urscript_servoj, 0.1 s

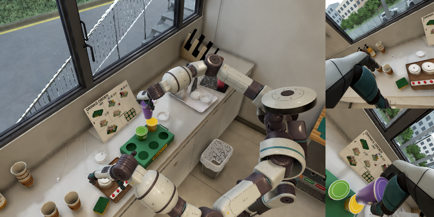R joints 125 23 -100 80 -115 95 -111, 859 -103 339, -12 -29 -95, 94 -35 -1, 73, tips 22 11 154, 30 105 155, 6 105 155. L joints 98 54 -42 73 64 -87 8, 842 538 421, 0 0 -100, -100 0 0, 119, tips 22 14 152, 30 -130 154, 6 -130 154. Torso joints 501. Base. Camera 431 1090 1579, 18 -68 -71, -96 -27 1
servoj([2.1850, 0.3938, -1.7491, 1.3942, -2.0155, 1.6528, -1.9355]) # right
rq_move(98) # right
set_thumb([0.022, 0.011, 0.154]) # right
set_index([0.030, 0.105, 0.155]) # right
set_middle([0.006, 0.105, 0.155]) # right
servoj([1.7118, 0.9475, -0.7372, 1.2681, 1.1137, -1.5132, 0.1317]) # left
rq_move(0) # left
set_thumb([0.022, 0.014, 0.152]) # left
set_index([0.030, -0.130, 0.154]) # left
set_middle([0.006, -0.130, 0.154]) # left
set_torso([0.501])
set_base([0.000, 0.000, 0.0000])

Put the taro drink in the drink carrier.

servoj([2.1552, 0.2656, -1.7470, 1.2560, -2.0213, 1.6197, -1.9651]) # right
rq_move(129) # right
set_thumb([0.022, 0.028, 0.152]) # right
set_index([0.029, 0.093, 0.155]) # right
set_middle([0.006, 0.098, 0.154]) # right
servoj([1.7100, 0.9490, -0.7362, 1.2697, 1.1153, -1.5125, 0.1321]) # left
set_base([0.000, 0.000, 0.0002])
